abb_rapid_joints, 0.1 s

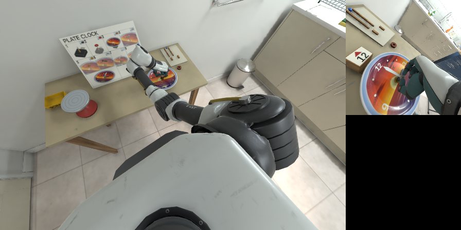R joints 40 -4 55 -40 -101 97, 544 -301 916, -1 0 -100, -17 -99 0, 4, tips 17 32 107, 18 58 108, 7 44 64, -10 43 58, -22 41 53. Torso joints 424. Base. Head -35 65. Camera 44 -38 1505, 34 -24 -91, -57 -82 0
MoveAbsJ [39.5,-4.1,55.4,-40.3,-101.3,96.7], vmax, fine, tool0;
g_MoveTo 3.8;
Set_thumb [17.2,32.4,107.0];
Set_index [18.4,58.3,107.9];
Set_middle [6.8,44.1,64.5];
Set_ring [-10.1,42.6,58.3];
Set_little [-21.9,41.3,52.8];
Set_torso [424.2];
Set_base [0.0,0.0,0.0];
Set_head [-35.0,64.9];

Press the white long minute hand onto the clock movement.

MoveAbsJ [39.8,-4.1,54.7,-40.2,-101.3,97.3], vmax, fine, tool0;
g_MoveTo 0.0;
Set_thumb [17.2,34.7,105.7];
Set_index [19.0,53.5,105.6];
Set_middle [6.8,44.6,64.0];
Set_little [-21.6,41.3,52.9];
Set_head [-34.8,64.8];
